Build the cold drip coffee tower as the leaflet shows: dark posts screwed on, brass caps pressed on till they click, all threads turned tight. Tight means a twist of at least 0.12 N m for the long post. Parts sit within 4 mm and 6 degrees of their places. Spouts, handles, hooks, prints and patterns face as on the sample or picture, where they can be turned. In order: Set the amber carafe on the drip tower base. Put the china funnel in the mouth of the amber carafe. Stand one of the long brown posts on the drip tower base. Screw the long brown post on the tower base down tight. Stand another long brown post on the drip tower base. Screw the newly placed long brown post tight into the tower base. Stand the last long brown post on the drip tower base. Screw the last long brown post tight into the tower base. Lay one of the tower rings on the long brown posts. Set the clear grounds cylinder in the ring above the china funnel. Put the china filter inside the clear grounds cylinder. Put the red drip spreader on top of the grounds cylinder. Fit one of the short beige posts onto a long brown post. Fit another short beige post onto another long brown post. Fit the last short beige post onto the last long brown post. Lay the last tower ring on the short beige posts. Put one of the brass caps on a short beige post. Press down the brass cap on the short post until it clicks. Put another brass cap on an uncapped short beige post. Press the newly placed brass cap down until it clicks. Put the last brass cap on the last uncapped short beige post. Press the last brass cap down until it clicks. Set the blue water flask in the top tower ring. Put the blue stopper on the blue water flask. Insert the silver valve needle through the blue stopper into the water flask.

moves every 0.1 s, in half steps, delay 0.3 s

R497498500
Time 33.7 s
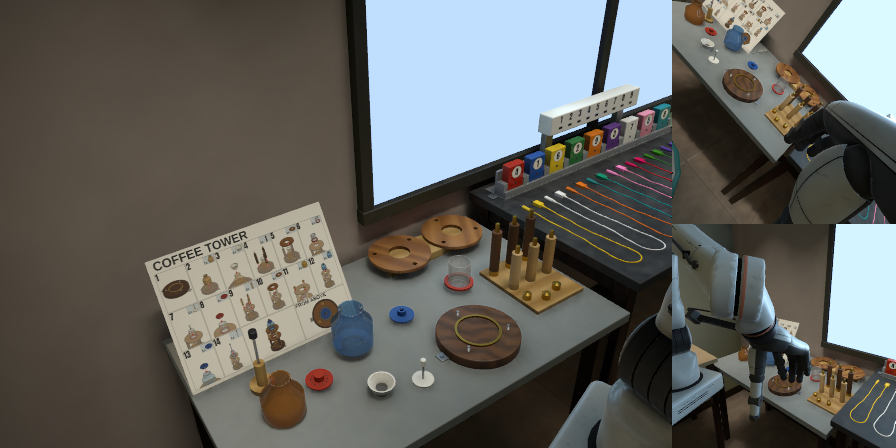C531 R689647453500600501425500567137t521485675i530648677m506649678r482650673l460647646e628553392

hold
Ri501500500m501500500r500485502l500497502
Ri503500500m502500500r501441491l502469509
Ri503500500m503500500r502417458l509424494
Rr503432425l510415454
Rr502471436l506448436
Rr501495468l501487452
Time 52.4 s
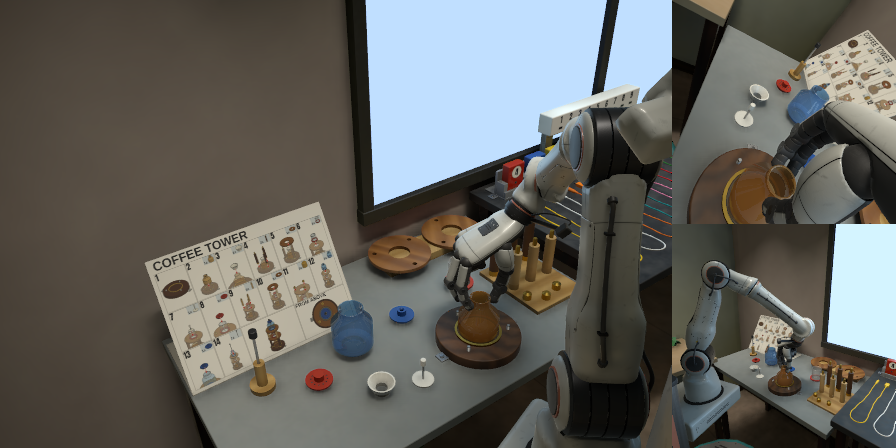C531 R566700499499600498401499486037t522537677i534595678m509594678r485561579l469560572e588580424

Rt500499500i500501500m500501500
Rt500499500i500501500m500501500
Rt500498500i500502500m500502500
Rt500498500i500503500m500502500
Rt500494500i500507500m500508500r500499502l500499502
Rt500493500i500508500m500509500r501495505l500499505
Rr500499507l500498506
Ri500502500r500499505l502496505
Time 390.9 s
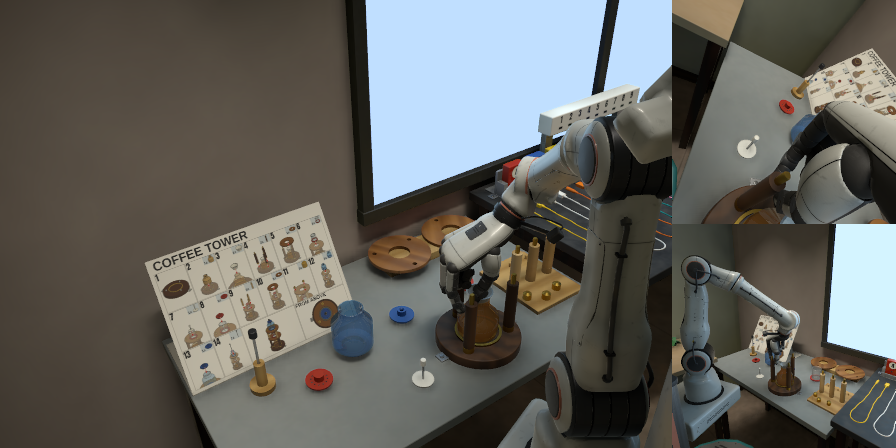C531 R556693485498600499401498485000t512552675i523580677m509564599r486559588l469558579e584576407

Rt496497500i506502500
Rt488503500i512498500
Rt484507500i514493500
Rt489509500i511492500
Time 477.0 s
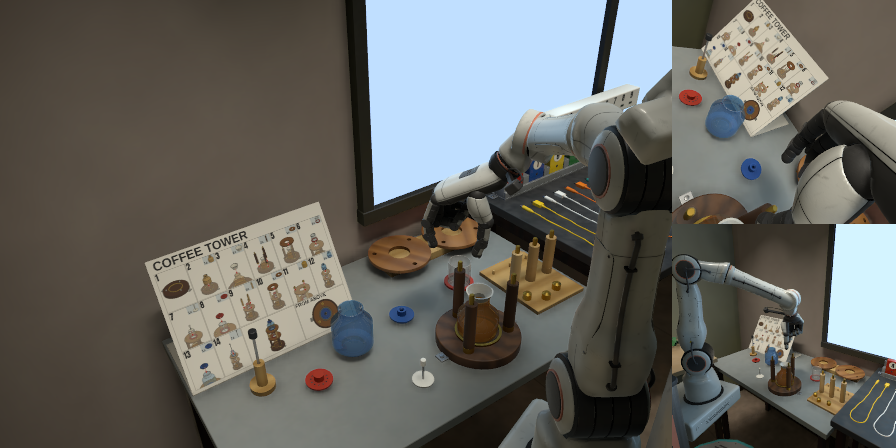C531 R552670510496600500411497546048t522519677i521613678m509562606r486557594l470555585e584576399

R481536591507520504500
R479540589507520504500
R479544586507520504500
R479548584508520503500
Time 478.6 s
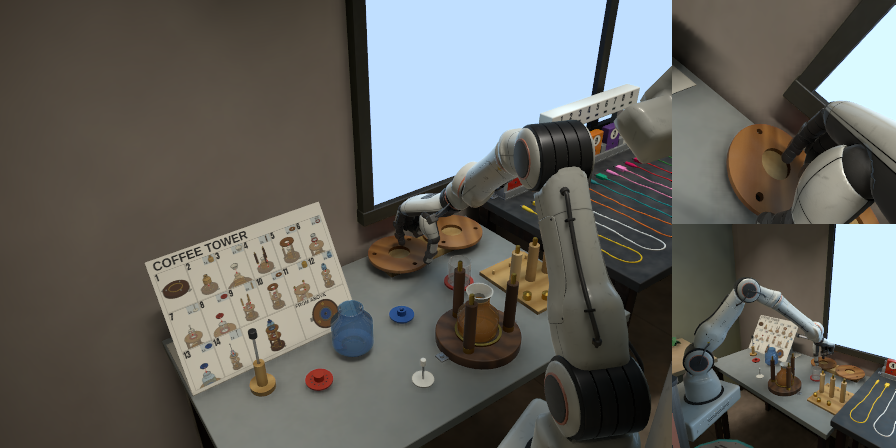C531 R539711567491599510439487578048t522519677i521613678m509562606r486557594l470555585e578595452

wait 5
R501502496
R501506496
R500510497503500500500
R500508497
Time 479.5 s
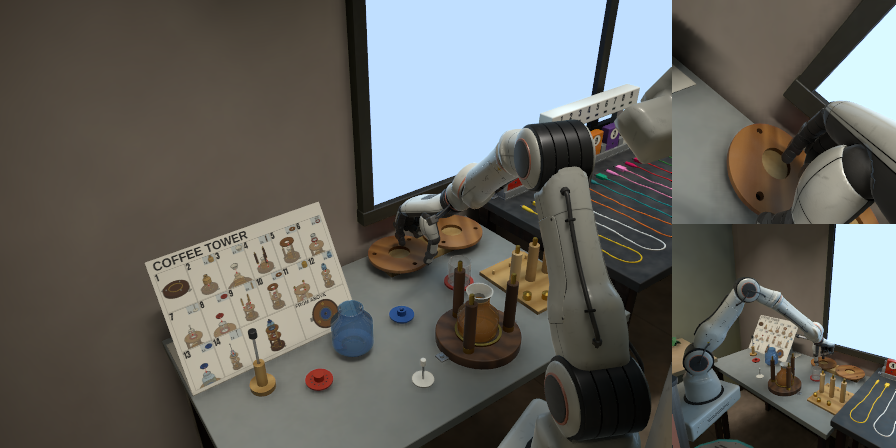C531 R539711567491599510439486578048t522519677i521613678m509562606r486557594l470555585e578595451

R500508497
R501508499
R501510499
R501510499
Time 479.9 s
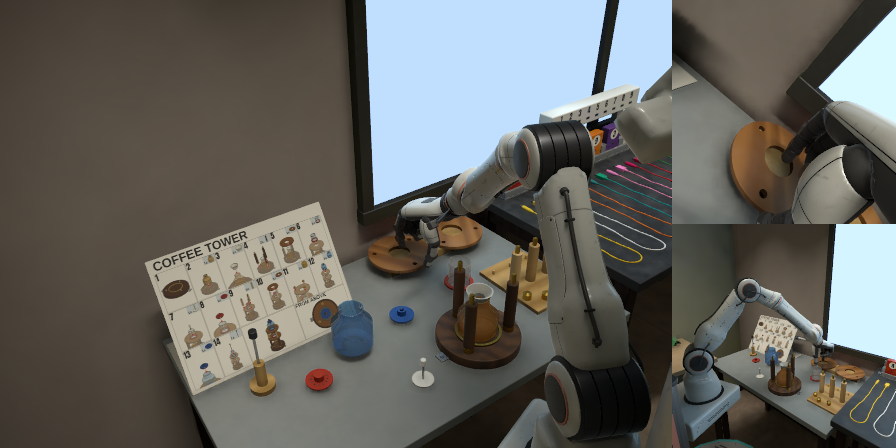C531 R539713566491599512439486578048t522519677i521613678m509562606r486557594l470555585e578596452

R500508497
R500508497
R500508497
R500508497
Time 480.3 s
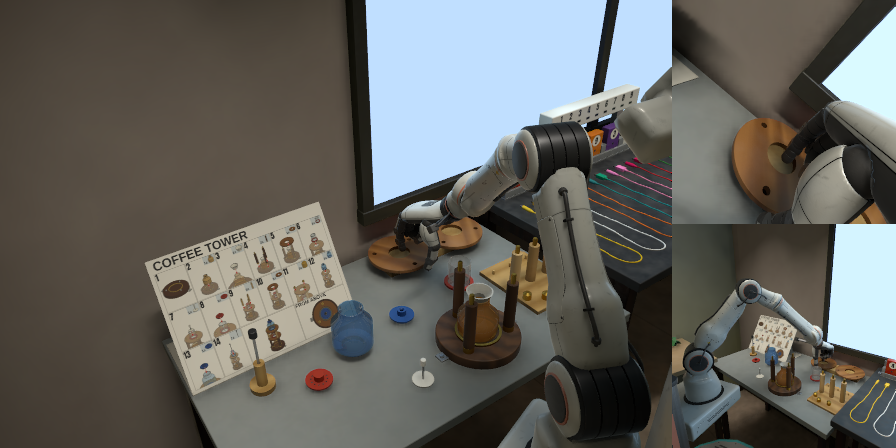C531 R539716567491599511439486578048t522519677i521613678m509562606r486557594l470555585e578597453

R500506497
R501508499
R501508499
R501508499
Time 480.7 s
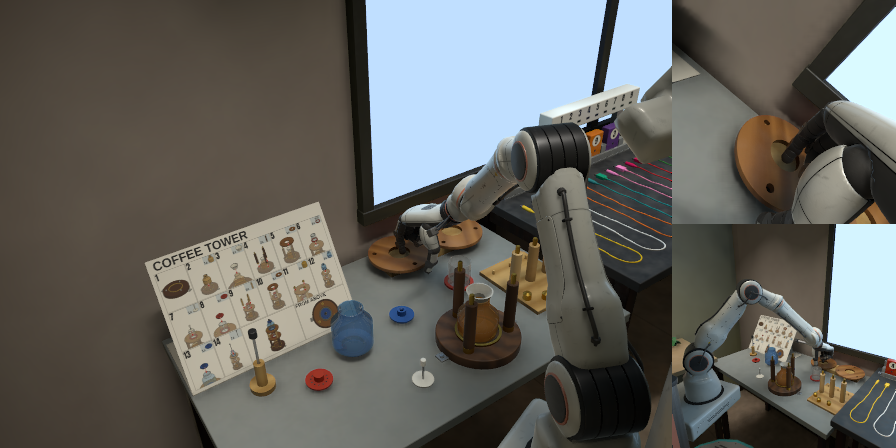C531 R539718566491599511439486578048t522519677i521613678m509562606r486557594l470555585e578597454

R500508497
R500498497
Ri500501500
hold
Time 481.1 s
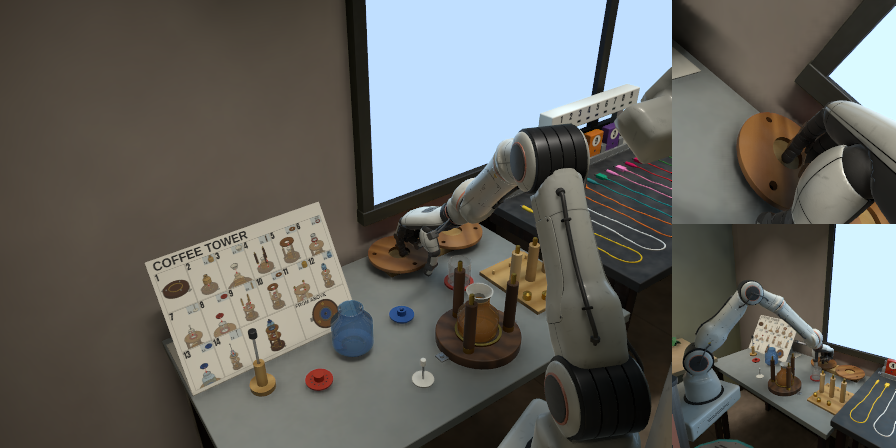C531 R539720567491599512439485578048t522519677i522613678m509562606r486557594l470555585e578598455

hold
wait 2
Rt500502500i500499500
Rt500506500i500495500
hold
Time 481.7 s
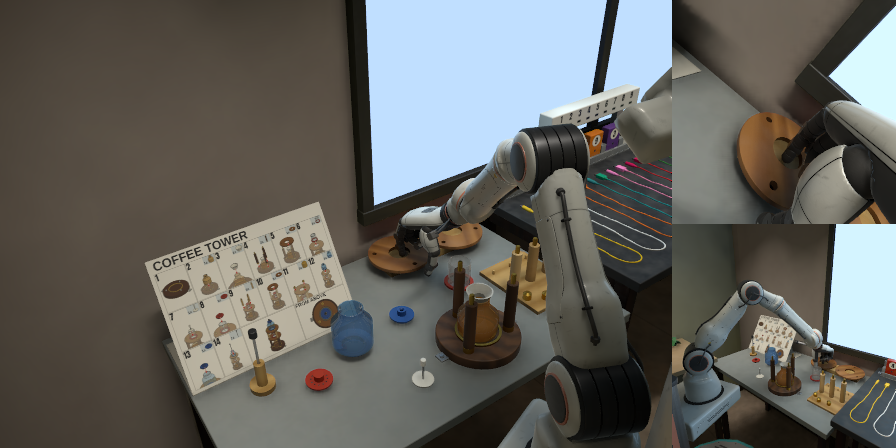C531 R539720566491599512439486578049t522518677i521614678m509562606r486557594l470555585e578598455

R500498500t500505500i500495500
Rt500504500i500495500
R500498497t500504500i500495500
Rt500504500i500494500
Rt500505500i500494500
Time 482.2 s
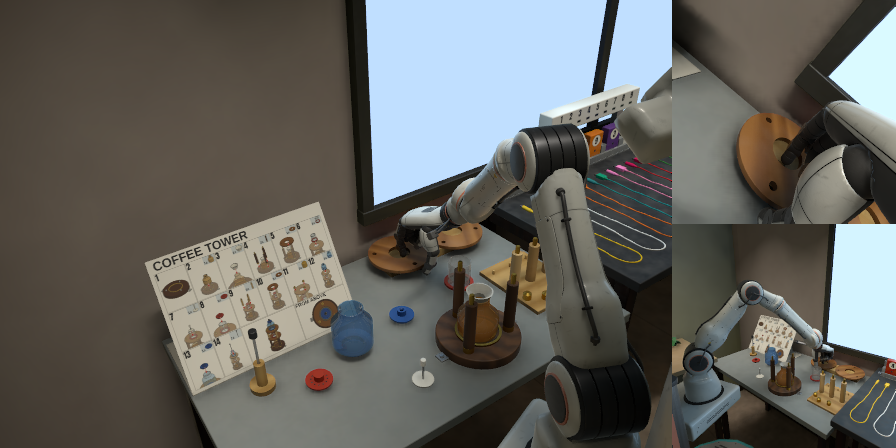C531 R539720567491599512439485578041t522524677i521610678m509562606r486557594l470555585e578598455

Rt500505500i500494500
Rt499505500i500493500
Rt500502499i501496499
Rt500508498i501490498m500500497r500500498l500501498
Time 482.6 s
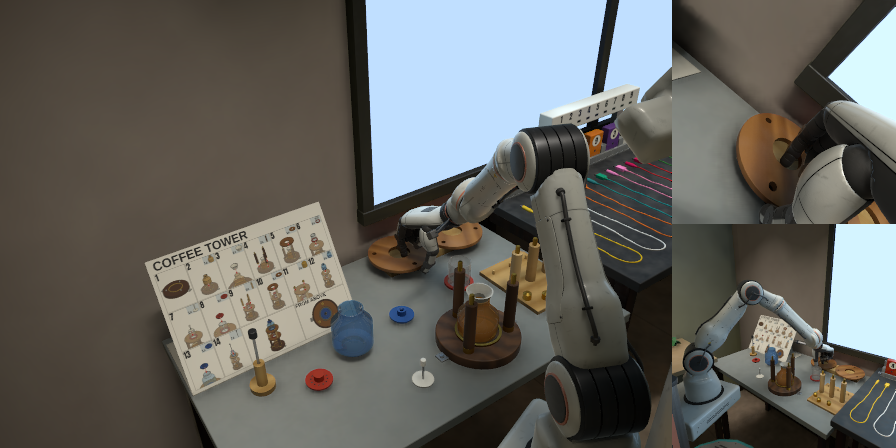C531 R539719567491599512439485578034t522529677i521606678m509562606r486557594l470555585e578598455

Rt501515497i502484497m500499495r500500496l501500496
Rt501518496i502481496r500500496l501501496
Rm500500495r500500496l501501496
Ri502481496m500500495r500500496l501501496
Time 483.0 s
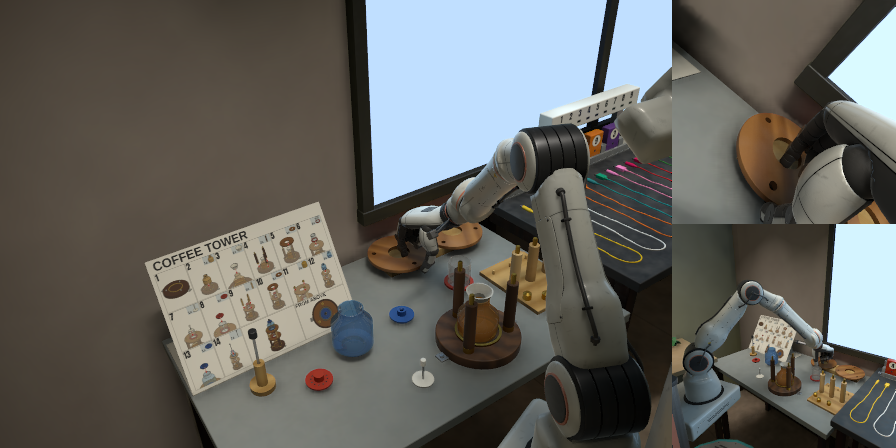C531 R539719567491599512439485578031t521531677i521604678m509562605r486557593l470555584e578598455

Rm500500496r500501496
Rt502517497m500500496r500501496l500501497
Rm500500496r500501496l500501497
Rm500500496r499501496l500501497
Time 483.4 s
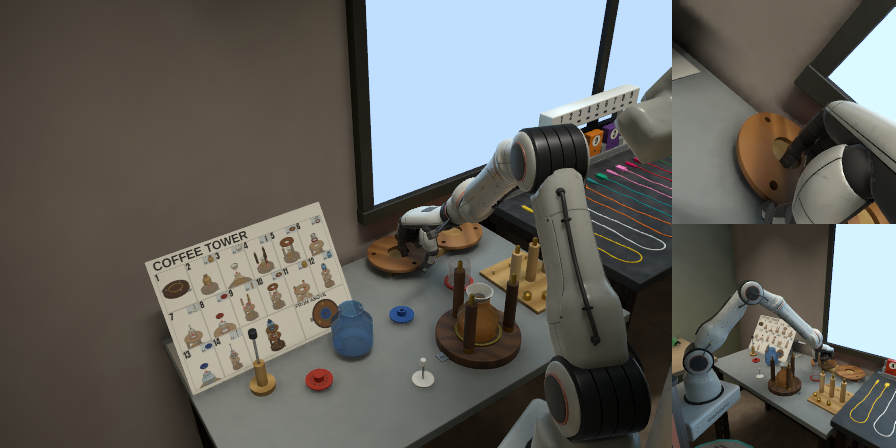C531 R539719567491599512439485578029t521532676i521603678m509562598r486557588l470557579e578598455

Rm500501496r499501497l500501497
hold
Rm500502498r500502498l500501498
hold
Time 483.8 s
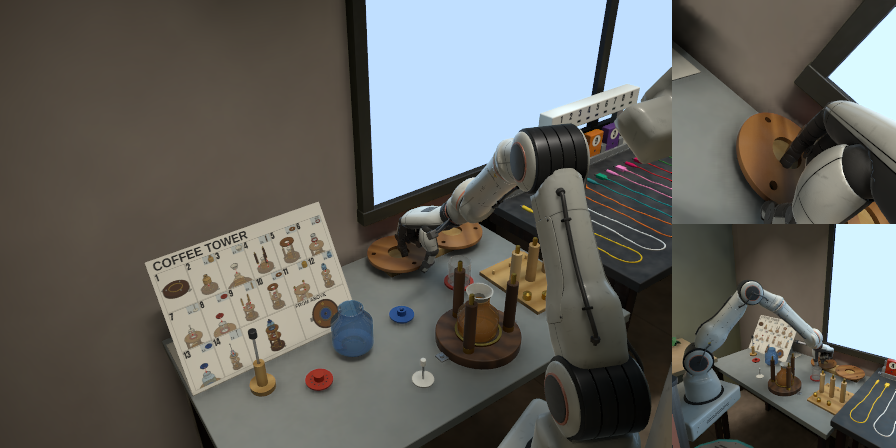C531 R539719567491599512439485578029t522532676i521603678m509561593r486558583l470558575e578598455

hold
R501476499r499502499
R501452496
R508426486500496500500
R517418472500492500500
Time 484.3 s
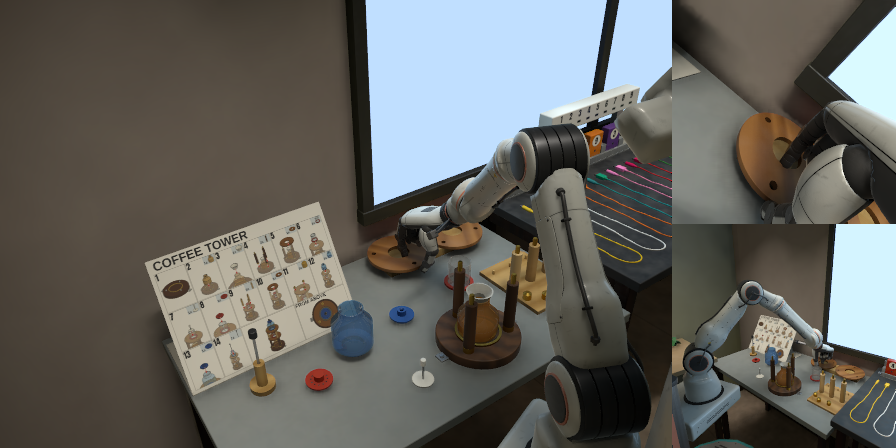C531 R539719567491599512439485578030t522532676i521603678m509564589r486560580l469559572e578598455

R527416459500484500500
R532418450500474500500
R537416446499468501500
R535414448497466500500
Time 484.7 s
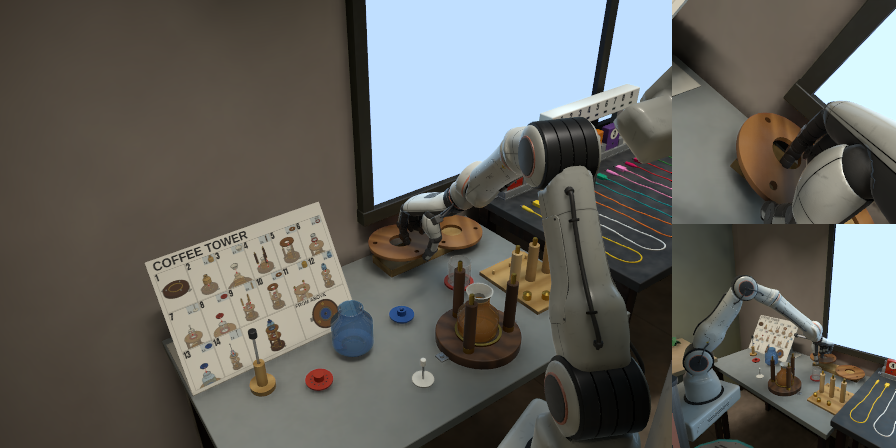C531 R541706564491599512437485576030t522532676i521603678m509564589r485561579l469559572e579592447

R534414449497466500500
R534414449496466501500
R535418448496466501500
R538420442497466500500
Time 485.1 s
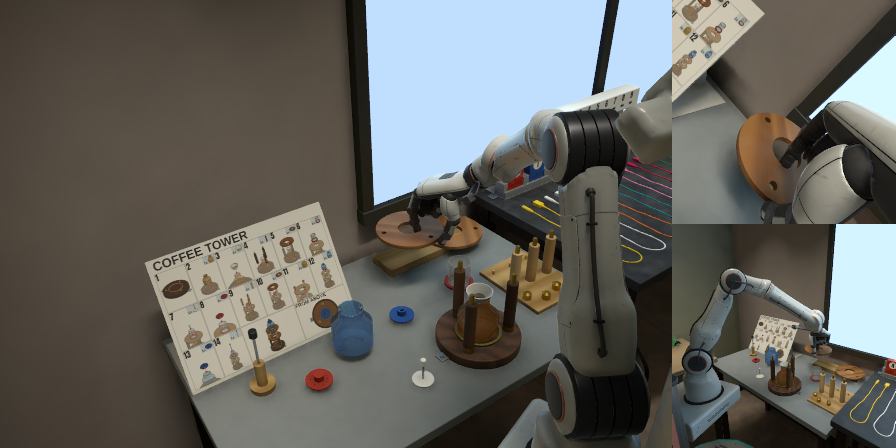C531 R548689553489599511422485561030t522532676i521603678m509564589r485561579l469559572e584586437

R539426438497466500500
R542432432496466501500
R548444426496466501500
R552456422496466501500
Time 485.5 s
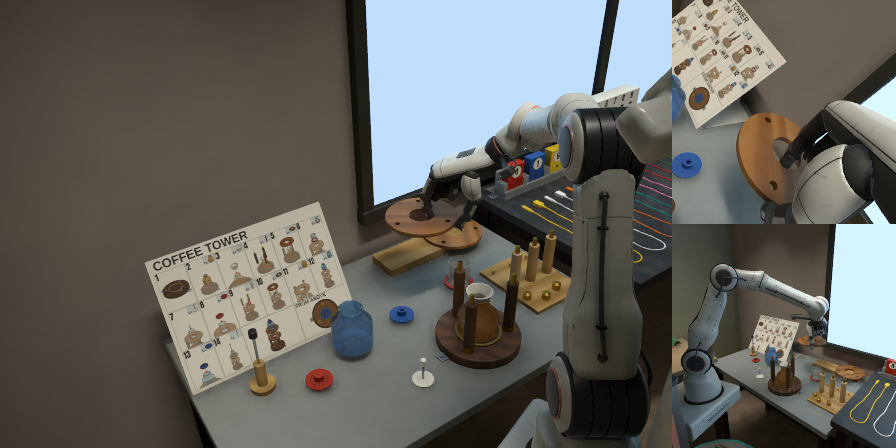C531 R555672541487599508409485540030t522532676i521603678m509564589r485561579l469559572e587582429

R552476419494466500500
R552492416494466500500
R552508416494466500500
R551522418494468500500
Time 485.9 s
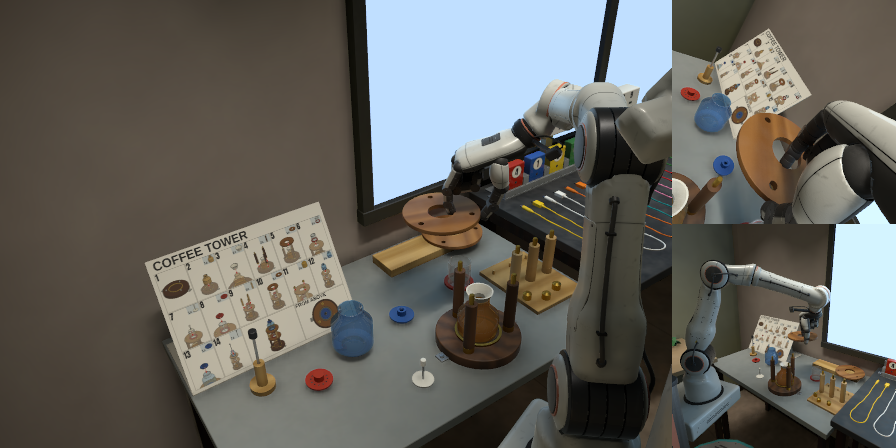C531 R565660525486599505402485516030t522532676i521603678m509564589r485561579l469559572e589580423

R542540432494476500500
R528552452494486500500
R514554474497492500500
R506546491
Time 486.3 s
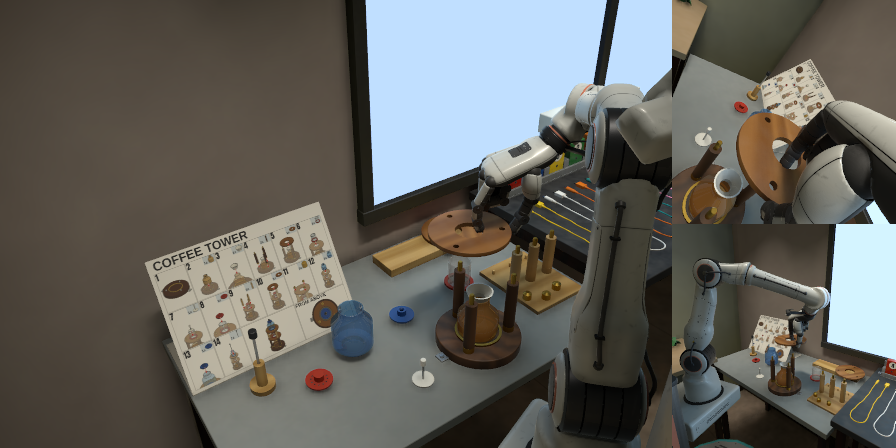C531 R576661507486599501401486492030t522532676i521603678m509564589r485561579l469559572e590579418

R500526497
R499506499497500500500
hold
hold
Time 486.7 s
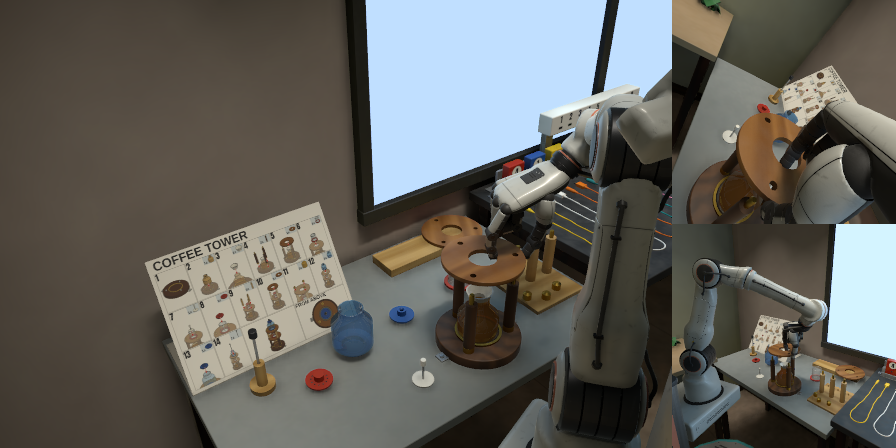C531 R581673500485599499402486486030t522532676i521603678m509564589r485561579l469559572e591579419

hold
hold
R499500499
R497500500
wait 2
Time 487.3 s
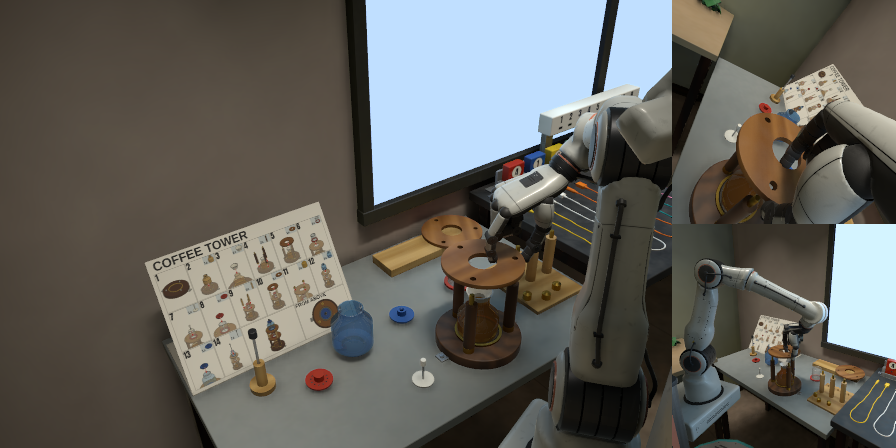C531 R581674500486599498402486486030t522532676i521603678m509564589r485561579l469559572e592579420

hold
R501512499501502501500
R503526500
R501528501
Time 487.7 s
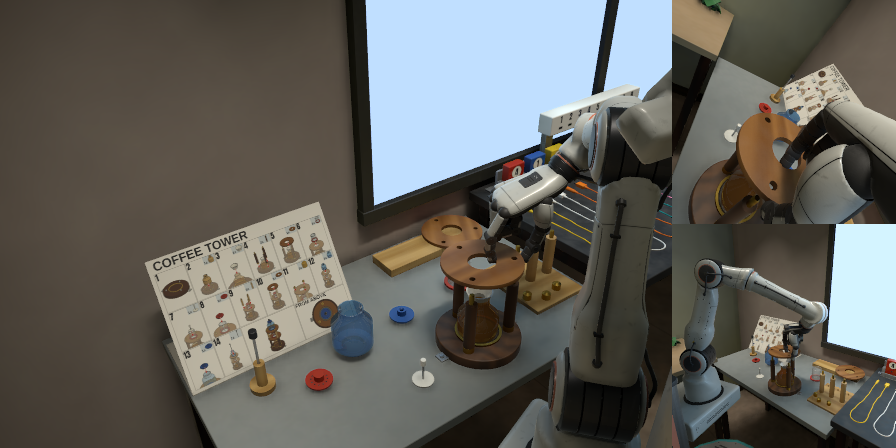C531 R580674501486599498402486486030t522532676i521603678m509564589r485561579l469559572e592579420

R500522500500502500500
R500512500
hold
hold
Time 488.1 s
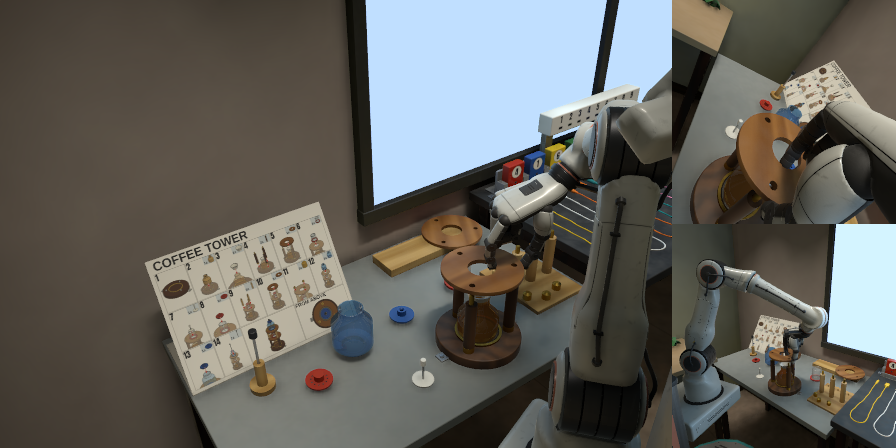C531 R581679501485599498402485487030t522532676i521603678m509564589r485561579l469559572e592580421

hold
R500500497
R500502497
R501504499
R500506500
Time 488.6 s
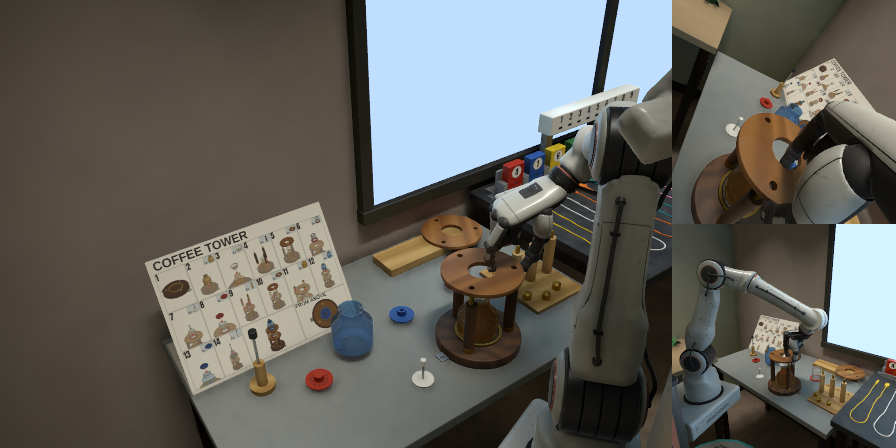C531 R581680501485599499402485488030t522532676i521603678m509564589r485561579l469559572e592580422

R499508499
R499508499
R499498499
hold
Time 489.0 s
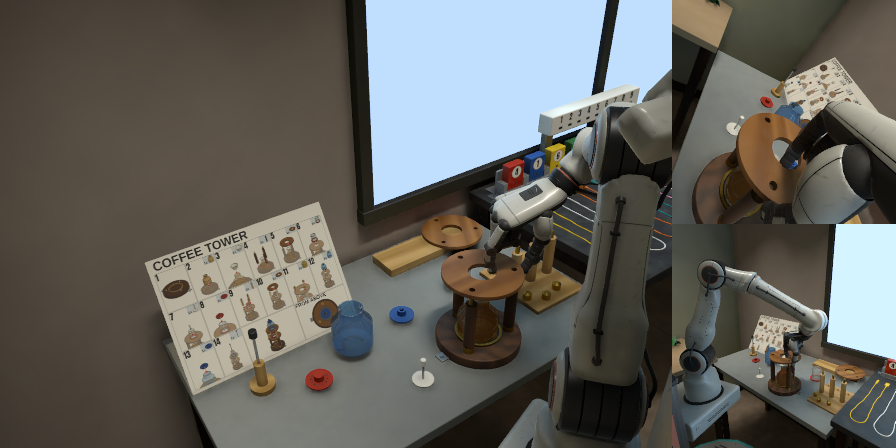C531 R581681501485599499402485488031t522532676i521603678m509564589r485561579l469559572e593580422

hold
hold
hold
hold
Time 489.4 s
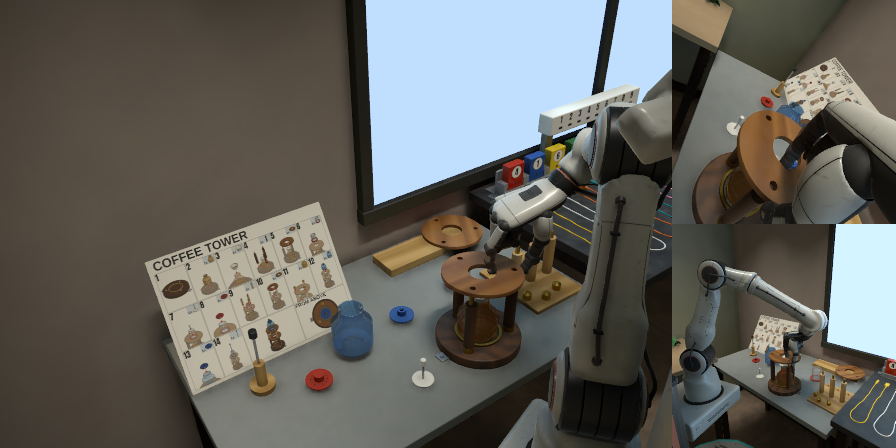C531 R581682501485599499402485488031t522532676i521603678m509564589r485561579l469559572e593580422

R500492497
R500488497
R500490500
R500496500
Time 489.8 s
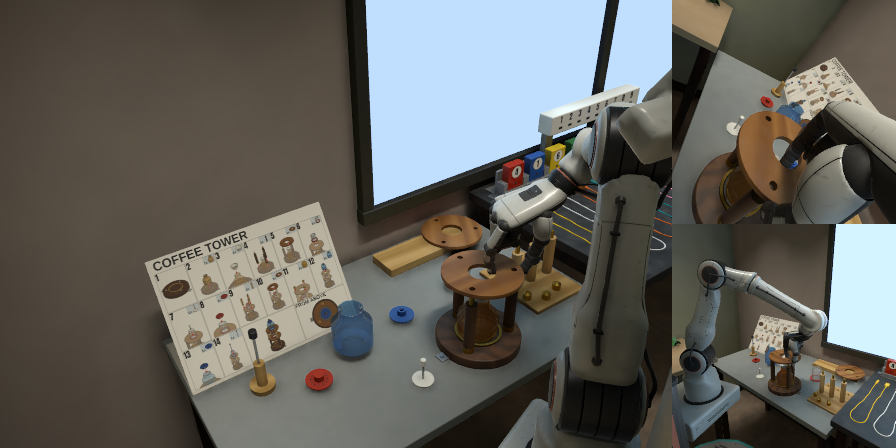C531 R581681501485599499402485488031t522532676i521603678m509564589r485561579l469559572e593580422

hold
hold
R499500499
R497502497503500497500
R497506497
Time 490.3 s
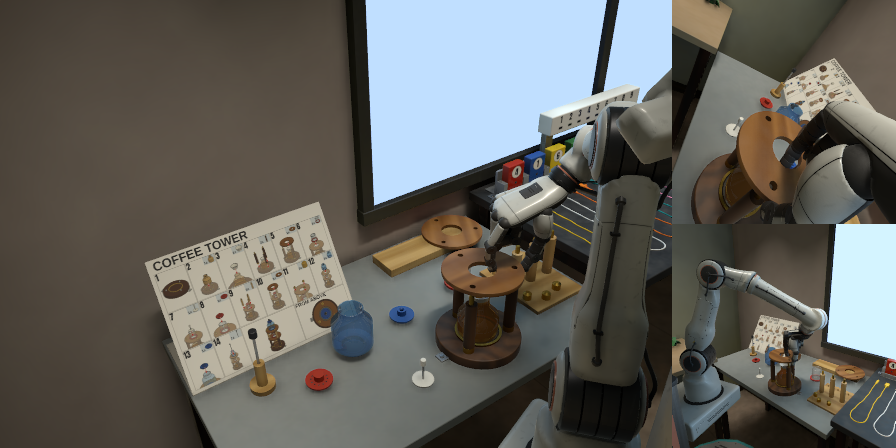C531 R581680501485599499402485488031t522532676i521603678m509564589r485561579l469559572e592580422

R497508497
R500508500
R500508500
R499498499
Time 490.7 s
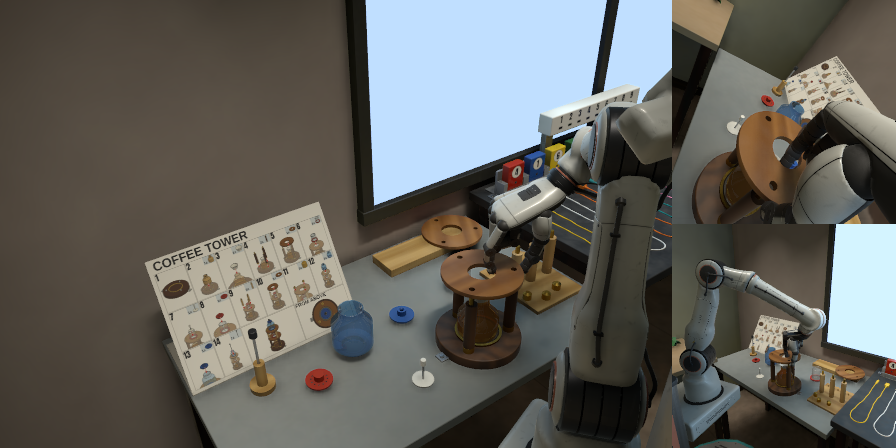C531 R581681501487599500402487488031t522532676i521603678m509564589r485561579l469559572e592580421

hold
hold
R500498500
hold
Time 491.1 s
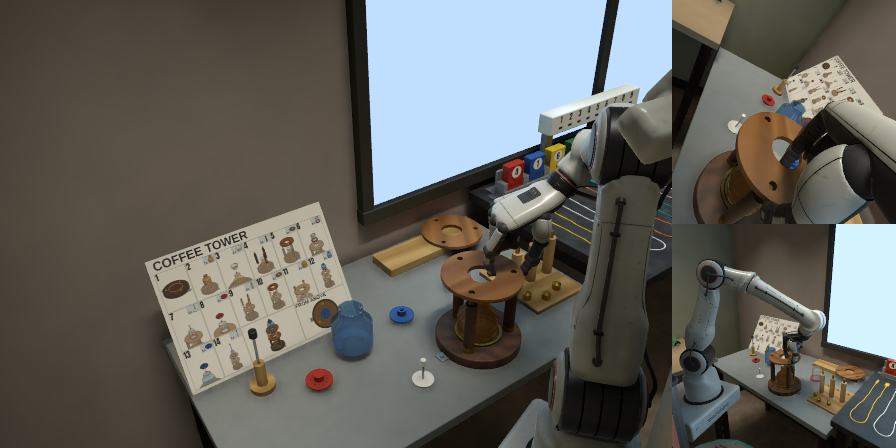C531 R581682501487599500402487487031t522531677i521602678m509564589r485561579l469559572e592580421

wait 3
R500500500
R499502499
R499502499
R499502499
hold
hold
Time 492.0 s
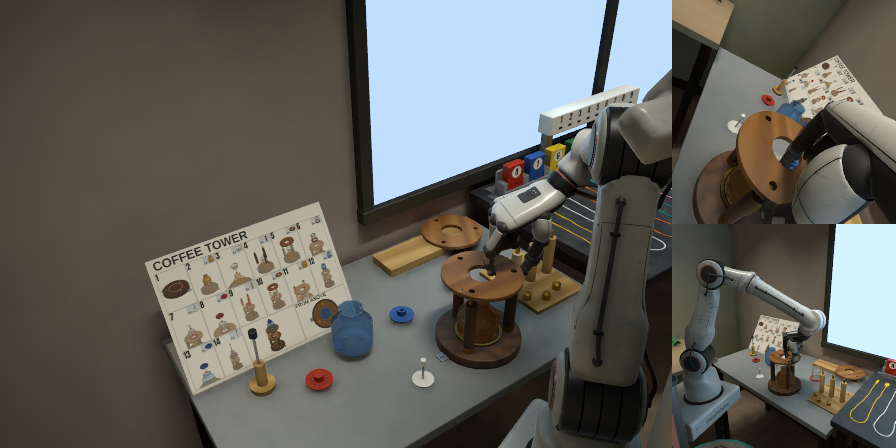C531 R581682501487599500402487487031t522531677i522602678m509564589r485561579l469559572e592580421

R499500501
hold
R499502499
hold
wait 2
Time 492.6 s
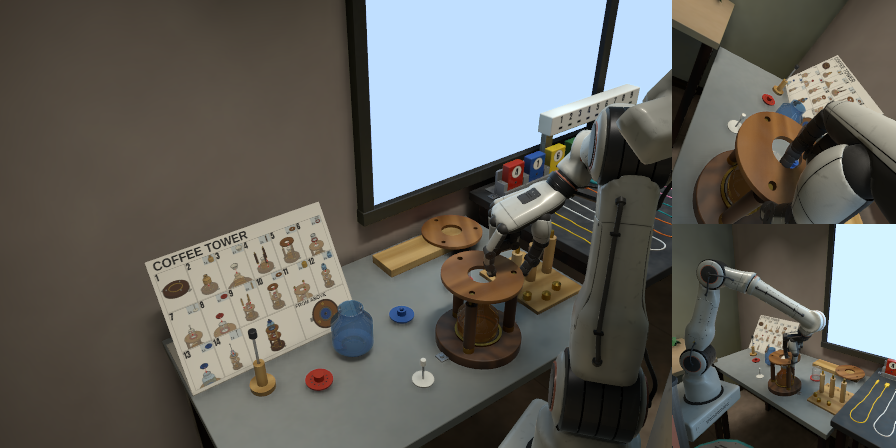C531 R581683501487599500402487487031t522531677i522602678m509564589r485561579l469559572e592580422

hold
R499500499
R499502499
hold
R497502500
hold
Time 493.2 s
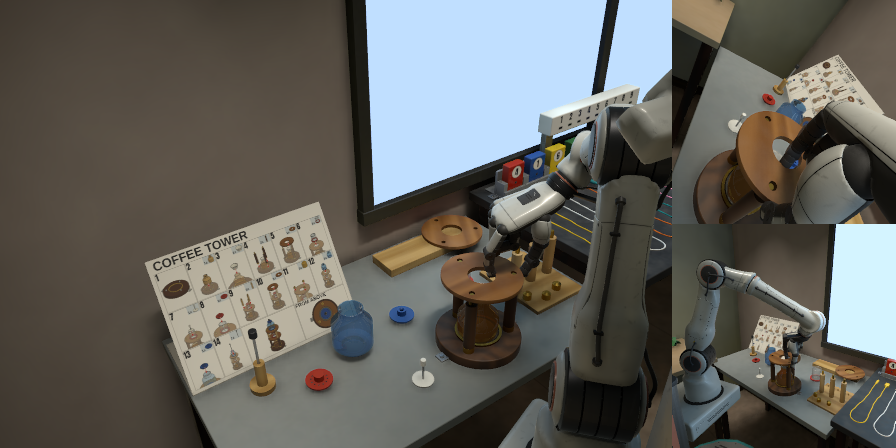C531 R581683501487599500402487487031t522531677i522602678m509564589r485561579l469559572e592580422

R499502499
hold
hold
R497500500
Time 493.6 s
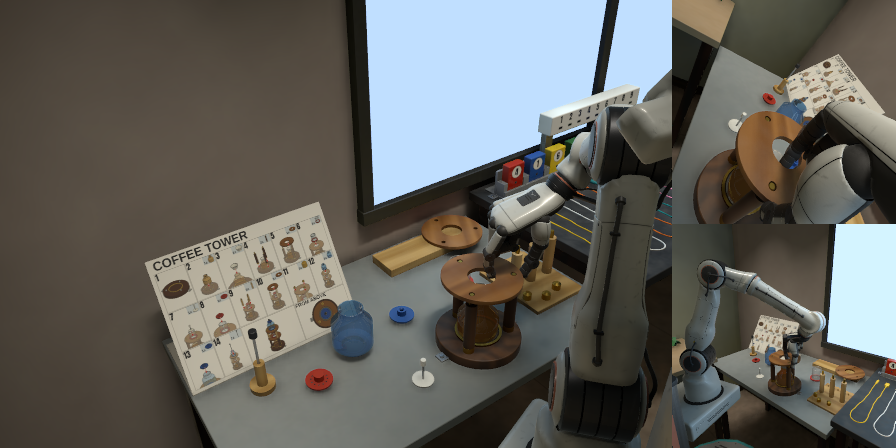C531 R580684501487599500402487487031t522531677i522602678m509564589r485561579l469559572e592580422

hold
R499500499t502519496i501484497m500500499
hold
R497502500
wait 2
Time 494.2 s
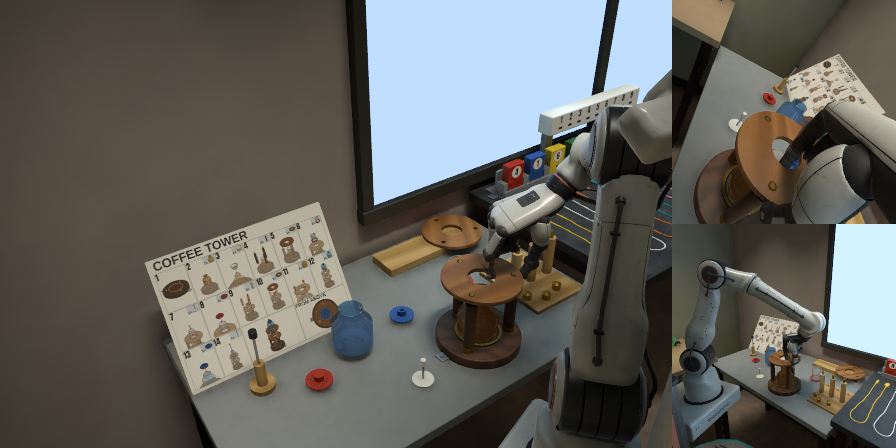C531 R580685501487599500402487487031t522531677i521602678m509564589r485561579l469559572e592580422

hold
hold
hold
R499500499
R499502499
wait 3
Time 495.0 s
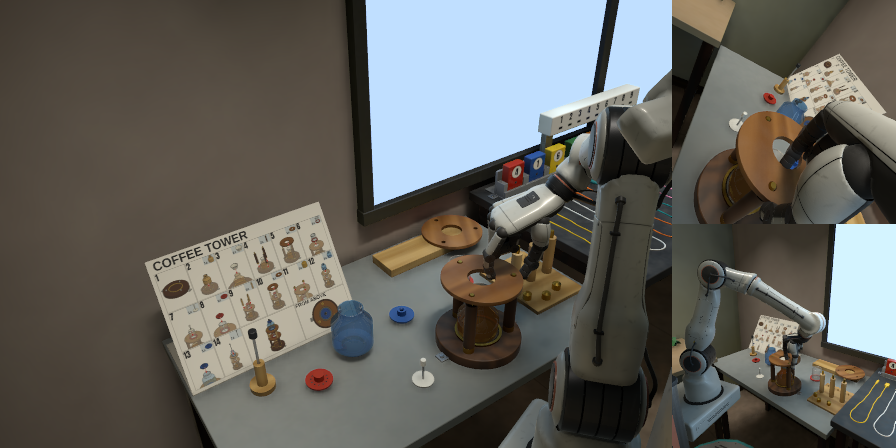C531 R580685501487599500402487487031t522531677i521602678m509564589r485561579l469559572e592580422

R497500500
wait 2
R497500500
hold
R499502499
hold
R499502499
R499502499t501519496
